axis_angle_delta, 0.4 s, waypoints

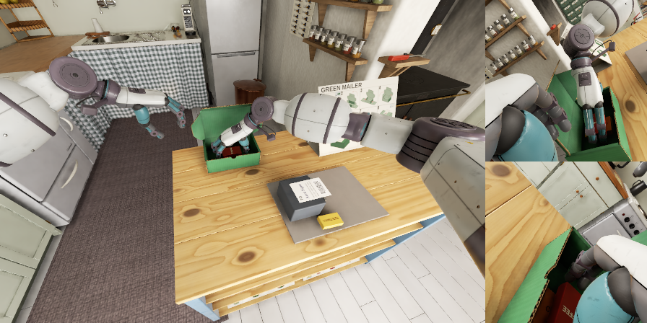R 798 -103 46, 28 3 -96, 0 100 3, 102, tips 21 -4 153, 30 119 155, 5 119 155. L 770 108 223, 8 -24 -97, -31 92 -25, 56, tips 22 -20 153, 30 -97 155, 6 -96 154. Base. Head -13 45. Camera 221 -18 573, 69 -16 -71, -22 -97 0

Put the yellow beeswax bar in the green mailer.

right position: -1.6 -1.1 7.1; gripper: 10.2; thumb: 0.0 0.0 0.0; index: 0.0 0.1 0.0; middle: 0.0 0.0 0.0
left position: 0.1 0.0 -0.1; gripper: 5.6; thumb: 0.0 0.0 0.0; index: -0.1 -0.1 0.0; middle: 0.0 -0.1 0.0
base: 0.0 0.0 0.0
head: -0.2 0.0
